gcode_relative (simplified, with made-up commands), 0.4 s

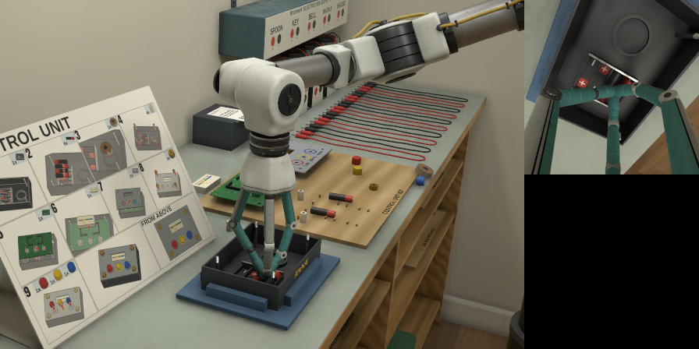R 444 234 37, 0 1 -100, -100 0 0, 0, tips 0 0 196, 3 6 199, -5 6 199. Base. Camera 45 1179 616, 37 -85 -37, -91 -41 5

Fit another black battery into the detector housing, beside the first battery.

G91 G1 X-1.8 Y1.3 Z14.5 A0.0 B0.0 C0.0 S15.0
M100 (thumb) 0.0 -5.6 2.7
M100 (index) 6.6 3.5 3.2
M100 (middle) -5.6 2.8 3.3
